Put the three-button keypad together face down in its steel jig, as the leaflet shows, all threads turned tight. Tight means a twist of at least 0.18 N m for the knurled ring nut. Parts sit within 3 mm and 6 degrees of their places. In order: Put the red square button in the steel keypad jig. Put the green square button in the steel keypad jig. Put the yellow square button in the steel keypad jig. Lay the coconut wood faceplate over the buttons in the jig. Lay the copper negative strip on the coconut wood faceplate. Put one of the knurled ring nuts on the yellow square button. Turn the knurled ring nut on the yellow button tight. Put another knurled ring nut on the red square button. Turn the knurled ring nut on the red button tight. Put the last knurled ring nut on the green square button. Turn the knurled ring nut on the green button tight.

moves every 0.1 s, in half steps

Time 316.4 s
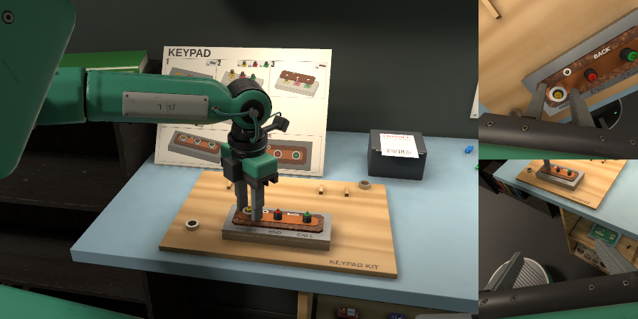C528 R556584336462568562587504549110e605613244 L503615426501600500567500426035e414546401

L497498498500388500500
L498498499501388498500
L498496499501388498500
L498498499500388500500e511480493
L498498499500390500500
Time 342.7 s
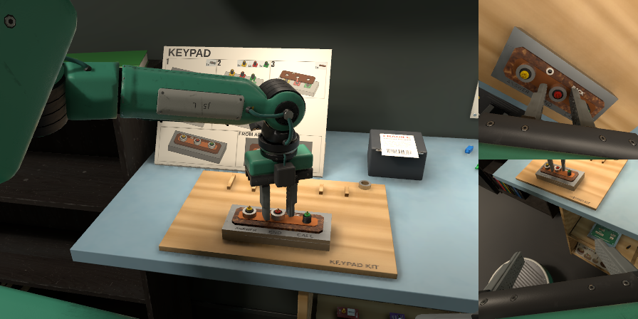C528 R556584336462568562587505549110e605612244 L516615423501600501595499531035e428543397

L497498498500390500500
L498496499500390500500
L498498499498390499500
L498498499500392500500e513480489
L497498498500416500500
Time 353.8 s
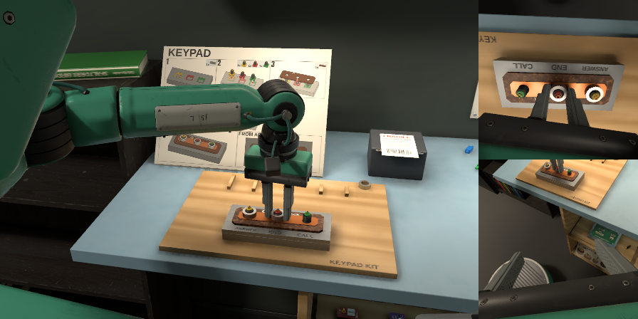C528 R556584336462568562587505549110e605613244 L516615423501600501410500544024e425557400

L497500498500612500500
L497500498500604500500e507502500
L497500498500566500500
hold
hold
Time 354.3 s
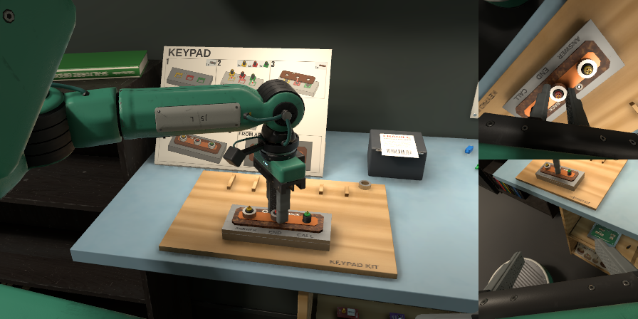C528 R556584336462568562587504549110e605612244 L516615423501600501461500592024e425557400

hold
L497500498500500500511
hold
hold
hold
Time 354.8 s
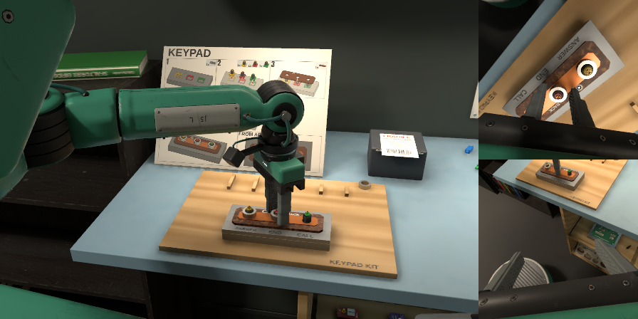C528 R556584336462568562587504549110e605612244 L516615423501600500461500592035e425557400

L498496499500474500500
L498496499500430500500
L498498499500400500500
L498498499500392500500
L498498499500388500500
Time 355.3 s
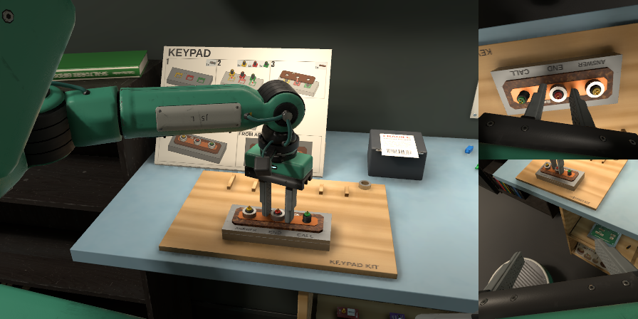C528 R556584336462568562587504549110e605612244 L516615423500600500409500540035e425556400

L498496499501388498500
L497496498501388498500
L497498498500390500500
L497498498498390499500e508490498
L498498499498390499500
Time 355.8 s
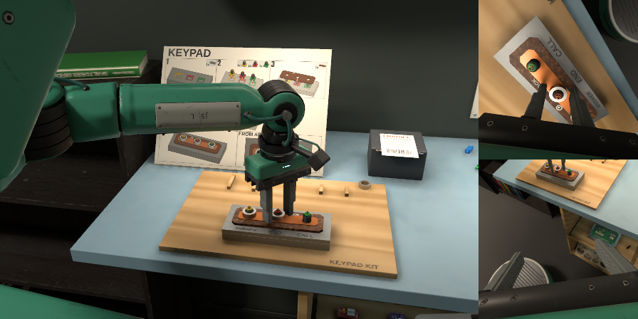C528 R556584336462568562587504549110e605613244 L516615423501600500419501441035e426554399

L498496499500388500500
L497498498500390500500
L497498498500388500500
L498498499500390500500
L498498499500390500500
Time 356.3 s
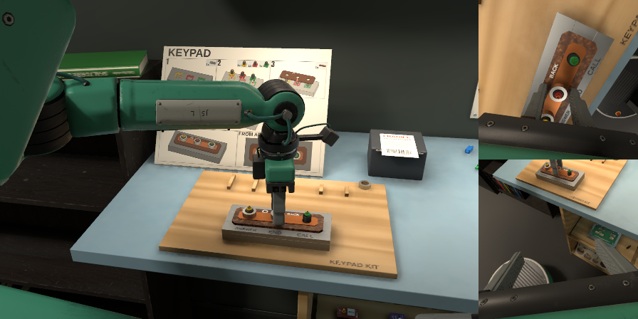C528 R556584336462568562587504549110e605612244 L516615423501600500510500401035e426552399

L498498499500390500500e508484495
L498496499500390500500
L497496498500388500500
L497498498500390500500
L498498499500390500500
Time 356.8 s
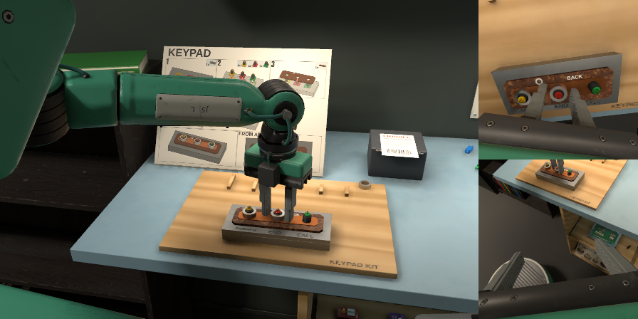C528 R556584336462568562587504549110e605613244 L516615423501600500591499458035e426547398

L498498499500390500500
L497498498500388500500
L497498498500390500500
L498498499500390500500e512480491
L498496499500390500500
